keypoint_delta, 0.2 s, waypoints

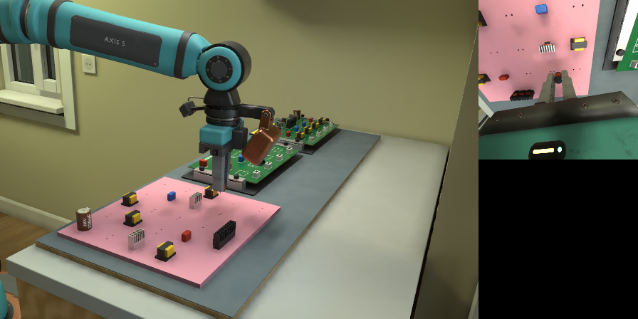R -19 332 799, 0 100 -1, 34 0 94, 14. Camera 409, 2 33 94, 100 -5 0

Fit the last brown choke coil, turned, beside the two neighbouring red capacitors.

R496494556512499514488499490
